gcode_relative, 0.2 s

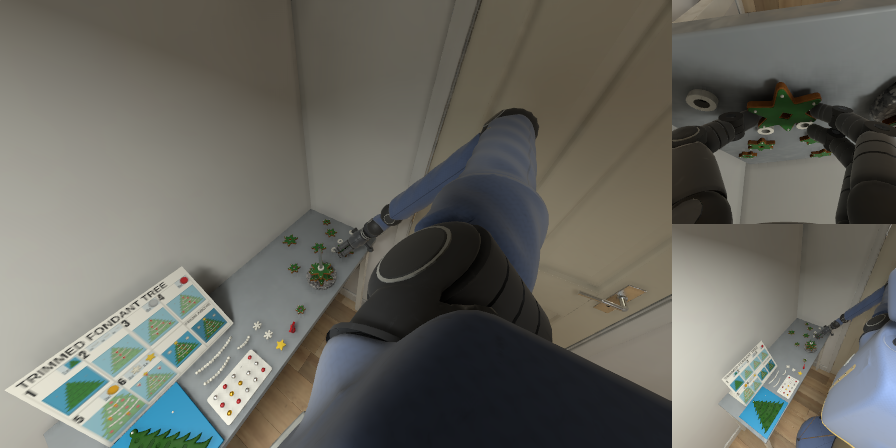R 495 -732 22, 54 3 -84, 12 99 12, 63, tips 0 -43 169, 15 42 171, -15 42 171. Base. Head -55 43. Camera 100 -80 896, 42 -60 -68, -82 -57 0

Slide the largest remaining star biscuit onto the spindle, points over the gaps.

G91 G1 X0.4 Y-0.4 Z-1.4 A0.0 B0.0 C0.0 S62.4
M100 (thumb) 0.0 -0.3 1.4
